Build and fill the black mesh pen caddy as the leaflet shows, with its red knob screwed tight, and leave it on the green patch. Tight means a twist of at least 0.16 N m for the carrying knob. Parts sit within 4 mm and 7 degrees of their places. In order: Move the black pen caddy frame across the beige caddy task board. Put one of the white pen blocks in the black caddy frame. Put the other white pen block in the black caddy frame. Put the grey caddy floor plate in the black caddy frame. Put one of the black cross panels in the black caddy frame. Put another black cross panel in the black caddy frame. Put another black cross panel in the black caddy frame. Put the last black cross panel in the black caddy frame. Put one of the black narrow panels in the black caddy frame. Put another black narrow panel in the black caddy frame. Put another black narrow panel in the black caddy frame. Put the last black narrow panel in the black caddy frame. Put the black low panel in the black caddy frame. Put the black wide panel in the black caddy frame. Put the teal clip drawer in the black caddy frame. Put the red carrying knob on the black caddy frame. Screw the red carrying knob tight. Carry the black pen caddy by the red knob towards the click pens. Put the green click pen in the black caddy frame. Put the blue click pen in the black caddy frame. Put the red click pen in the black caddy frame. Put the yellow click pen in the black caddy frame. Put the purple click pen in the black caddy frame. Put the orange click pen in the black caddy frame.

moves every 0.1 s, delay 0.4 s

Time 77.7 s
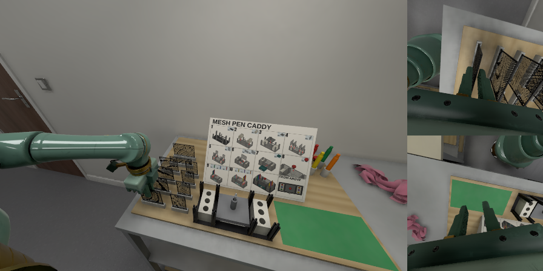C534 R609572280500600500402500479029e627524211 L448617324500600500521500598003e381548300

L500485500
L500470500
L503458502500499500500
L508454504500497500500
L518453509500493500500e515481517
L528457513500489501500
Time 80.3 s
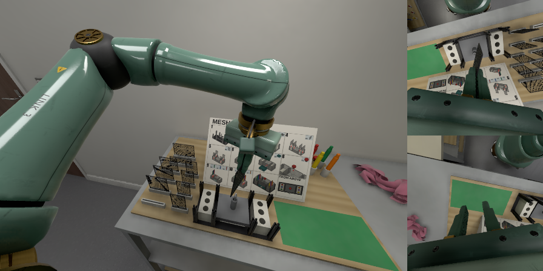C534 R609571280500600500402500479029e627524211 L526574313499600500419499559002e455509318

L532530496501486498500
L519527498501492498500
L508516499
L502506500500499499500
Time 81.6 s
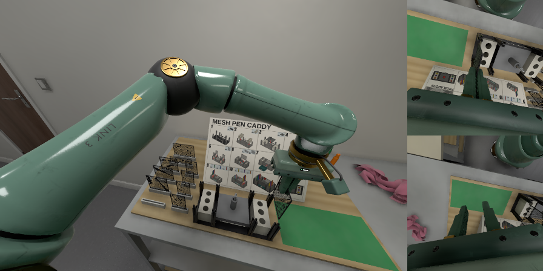C534 R609571280500600500402500479029e627524211 L555591307500600500402500521002e484518310

L500541500
L500538500
L500528499
L500518499
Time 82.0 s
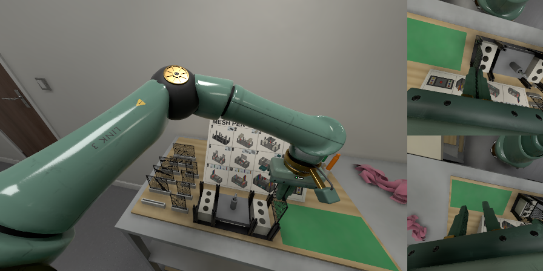C534 R609571280500600500402500479029e627524211 L554599306500600498402501521002e485522311

L500508499
hold
hold
L500504499500500500511
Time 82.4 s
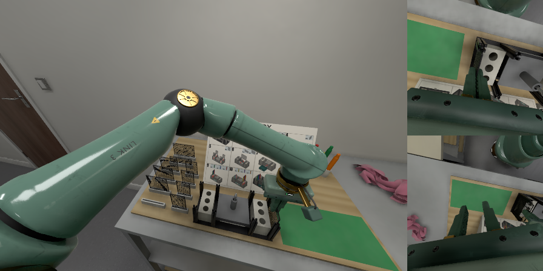C534 R609571280500600500402500479029e627524211 L554614306500600498402501521002e487532312

hold
hold
hold
hold
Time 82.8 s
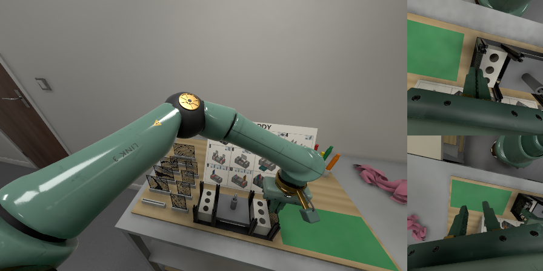C534 R609571280500600500402500479029e627524211 L555615307500600499402501521002e487533313

hold
hold
L500483500
L498467500500501500500
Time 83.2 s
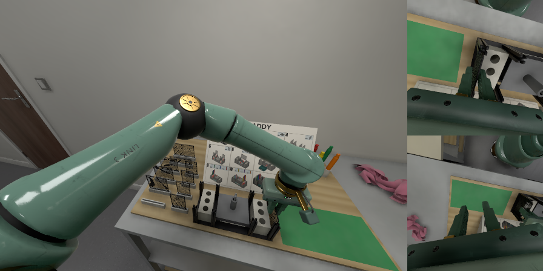C534 R609571280500600500402500479029e627524211 L554617306500600499402501521013e487533313

L488461502500505500500
L477465506500509500500
L466474510500514500500
L458483512499518501510
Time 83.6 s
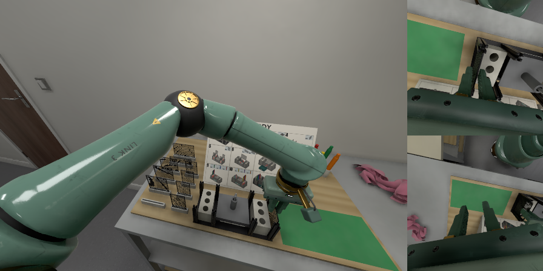C534 R609571280500600500402500479029e627524211 L554610306501600499402501521013e486529312

L454489513499520501500
L454493513500520501500
L454496513500520501500
L454498513500520501500
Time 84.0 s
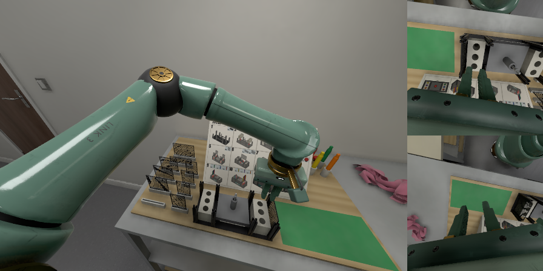C534 R609571280500600500402500479029e627524211 L542598310501600499408501539024e472522318

L454500513500520501500
L454501513499520501500
L454501513499519501500
L454501513500519501500
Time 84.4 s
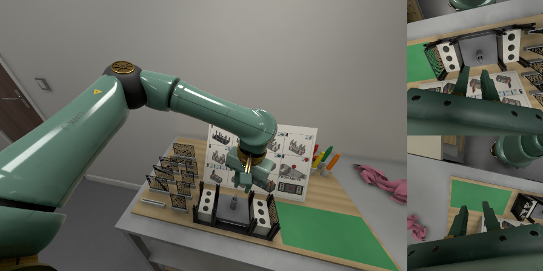C534 R609571280500600500402500479029e627524211 L523596316501600499423501564023e452522324

L454501513500520502500
L454501513500520501500
L454501513500520501500
L454501513500520501500
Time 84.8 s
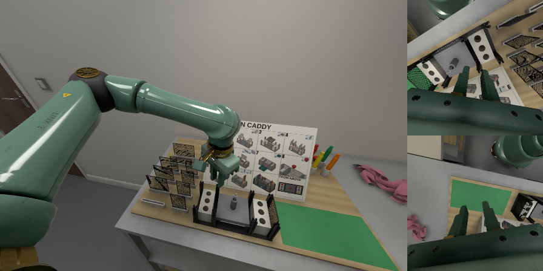C534 R609571280500600500402500479029e627524211 L504596322501600499444501583023e432526326

L454501513500520501500
L454501513500520501500
L454501513500520501500
L455502513499520501500
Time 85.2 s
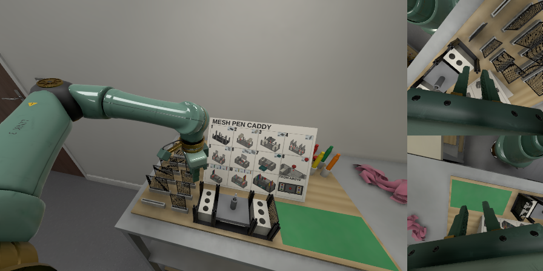C534 R609571280500600500402500479029e627524211 L485596327501600500470500595023e413531322

L455507513499520501500
L456514512500518501500
L466521509501514501500
L479523506500509501500
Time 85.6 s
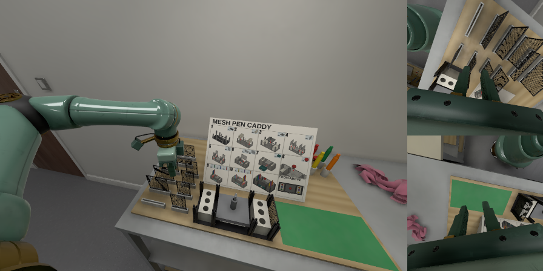C534 R609571280500600500402500479029e627524211 L468597332501600500495500600023e400535316

L490516503500505501500
hold
hold
hold
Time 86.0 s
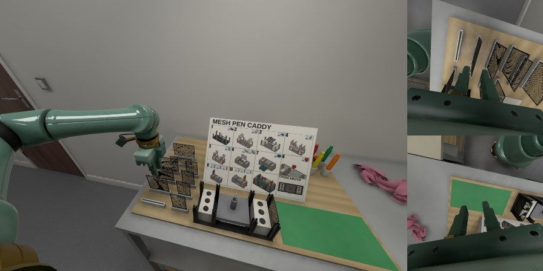C534 R609571280500600500402500479029e627524211 L452604337500600500520500598023e387543307

L499513499500499499500
L499525498
L499527498
L499519499
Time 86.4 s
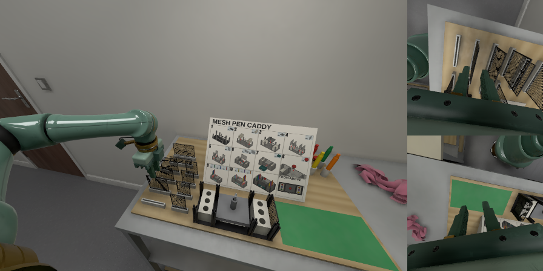C534 R609571280500600500402500479029e627524211 L451606338500600500522500598023e386543306

L499510500
L500503500
hold
hold
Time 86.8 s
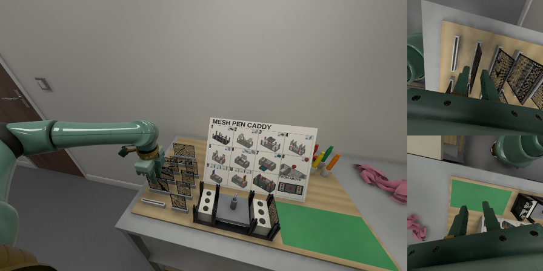C534 R609571280500600500402500479029e627524211 L451615337500600500521500598023e386546306

L500500499500500500477
hold
hold
hold
hold
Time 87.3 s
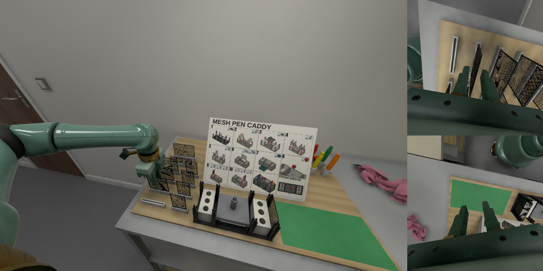C534 R609571280500600500402500479029e627524211 L451617337500600500521500598023e386547307

hold
L500486500
L500471499
L502460496500502500500
L505457491500504500500
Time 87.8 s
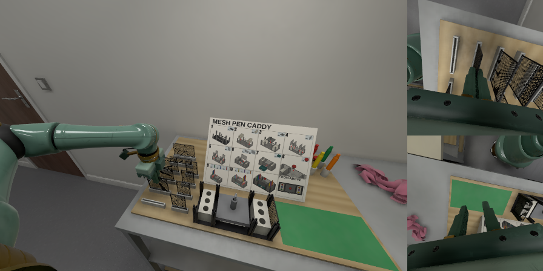C534 R609571280500600500402500479029e627524211 L451617337500600500521500598002e386547307

L513458481500509500500
L521463473500513500500e510481508
L530468476500517501500
L535472483499518501500
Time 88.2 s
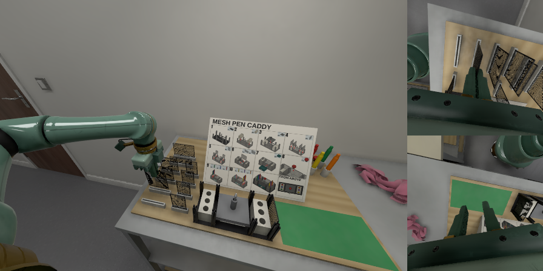C534 R609571280500600500402500479029e627524211 L451604336501600500523499597002e385544306

L537481487499519500500
L537488488499519500500
L537493488500519500500
L537493488500519499500
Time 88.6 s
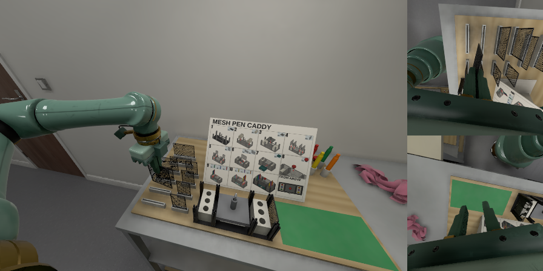C534 R609571280500600500402500479029e627524211 L461590327500600501542499591002e389537309

L537494488500519499500
L537494488500518500500
L537494488500518500500
L537493488500519499500
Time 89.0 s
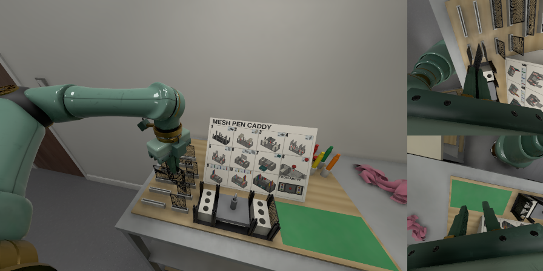C534 R609572280500600500402500479029e627524211 L477585322500600500565500576002e403531317

L536493488500519499500
L536494489500519500500
L536494489500519500500
L537494488500519499500
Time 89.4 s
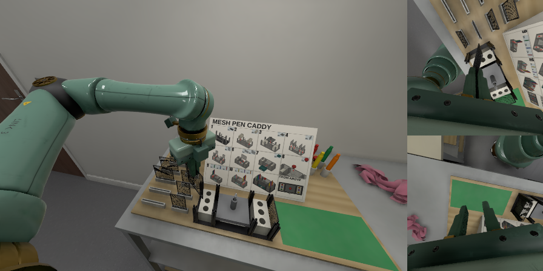C534 R609572280500600500402500479029e627524211 L493582317500600500583500556002e418528323

L537493488501518499500
L537494490501518499500
L539499495500519500500
L540507501500519500500
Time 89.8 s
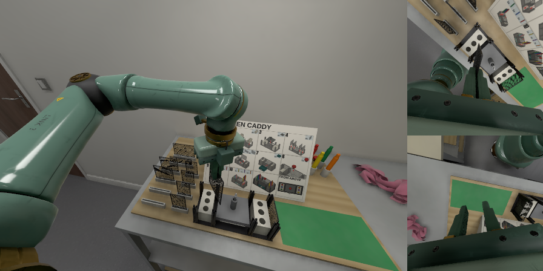C534 R609572280500600500402500479029e627524211 L508580312500600500595501530002e435527326

L541516504500518499500
L539522504501517499500
L528525501501513499500
L516524498501508499500
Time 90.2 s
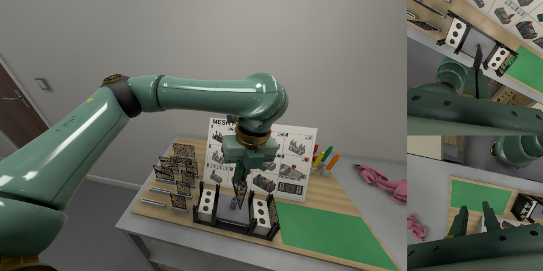C534 R609572280500600500402500479029e627524211 L526579309499600499600501500002e456529326

L506515499
L501505500
L500500500500500500500
hold
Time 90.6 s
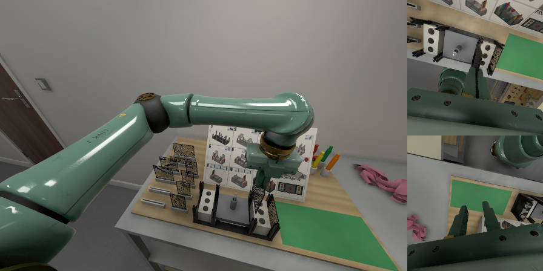C534 R609572280500600500402500479029e627524211 L539589310500600500598500481002e468539324

hold
L498503501500501500500
L496506502499501500500
L497511501
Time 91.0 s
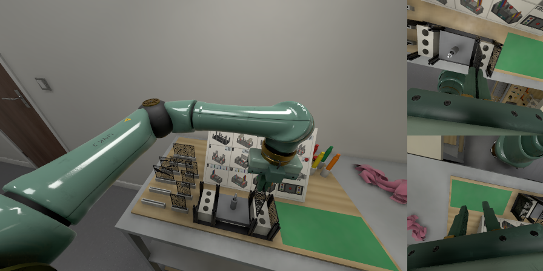C534 R609572280500600500402500479029e627524211 L539591310500600500598500480002e468540324

L499517500
L500528499
L500536499
L500540499
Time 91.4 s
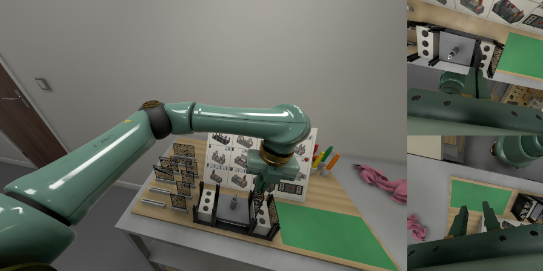C534 R609572280500600500402500479029e627524211 L539593310500600499598500479002e467543324

L499539499
L499529498
L500518499500501499500
L500508499
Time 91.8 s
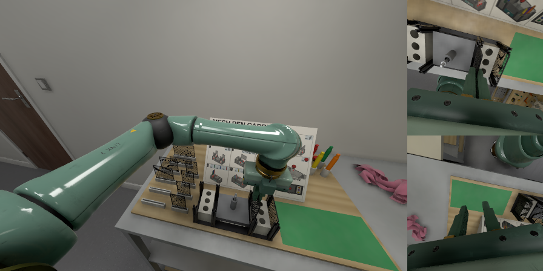C534 R609572280500600500402500479029e627524211 L539605310500600499598500479002e468550324

L499504499500500500500
hold
hold
L500504499500500500511
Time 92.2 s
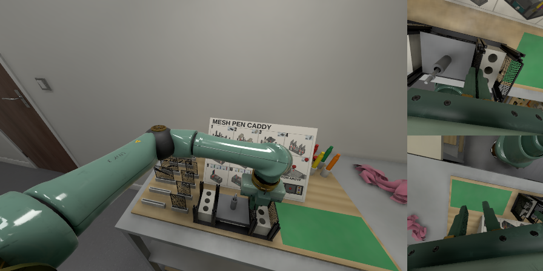C534 R609571280500600500402500479029e627524211 L539616310500600499598499479002e467558324

hold
hold
hold
hold
hold
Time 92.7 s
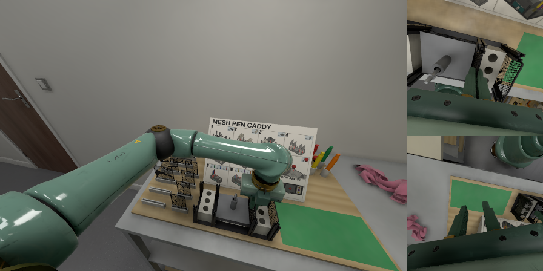C534 R609572280500600500402500479029e627524211 L539616310500600499598500479013e467559324

hold
L499483500
L498466500500499500500
L492456503500496500500
